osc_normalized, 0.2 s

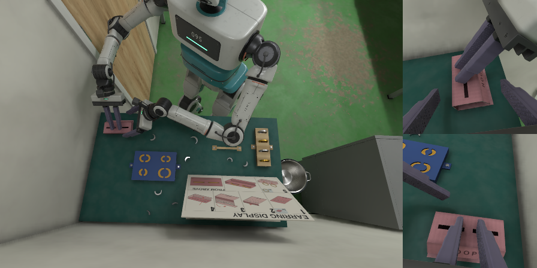R 577 -160 42, 52 42 -74, 63 -78 0, 25. L 530 -121 53, 51 -58 -64, -78 -62 -6, 110. Base. Camera 560 337 892, -24 -17 -96, -62 78 2

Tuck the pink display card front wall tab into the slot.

[0.000, 0.000, 0.000, 0.000, 0.000, 0.000, 0.61, 0.009, -0.015, -0.106, -0.001, 0.000, 0.014, -0.72, 0.000, 0.000, 0.000]
